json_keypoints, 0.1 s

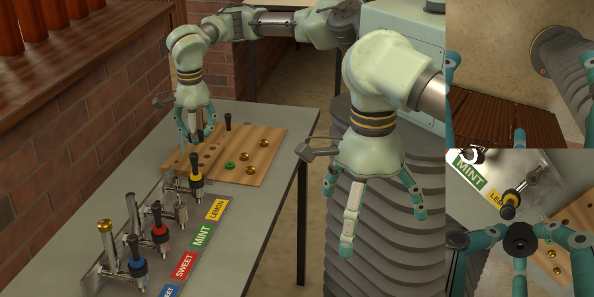R 379 -402 204, 0 0 -100, -51 -86 0, 34, tips 0 -24 146, 22 13 146, -22 13 146. L 399 213 354, 0 0 -100, 0 -100 0, 142, tips 0 82 147, 71 -41 147, -71 -41 147. Base. Camera 862 665 849, -40 -76 -51, -87 50 -6
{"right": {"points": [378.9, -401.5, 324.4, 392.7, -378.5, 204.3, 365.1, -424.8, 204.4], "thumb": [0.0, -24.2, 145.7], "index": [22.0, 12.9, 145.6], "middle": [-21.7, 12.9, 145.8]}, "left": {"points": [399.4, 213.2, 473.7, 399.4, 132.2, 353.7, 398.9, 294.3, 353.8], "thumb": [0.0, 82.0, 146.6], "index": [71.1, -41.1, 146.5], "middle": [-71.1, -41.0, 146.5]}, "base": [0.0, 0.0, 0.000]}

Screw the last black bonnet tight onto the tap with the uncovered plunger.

{"right": {"points": [427.9, -359.9, 318.8, 435.5, -341.9, 198.8, 419.9, -378.1, 198.9], "thumb": [0.0, -0.3, 133.4], "index": [-8.5, -5.4, 125.6], "middle": [9.1, -4.5, 125.8]}, "left": {"points": [399.3, 213.4, 473.7, 399.3, 132.3, 353.8, 398.9, 294.4, 353.7]}, "base": [0.1, 0.2, 0.000]}
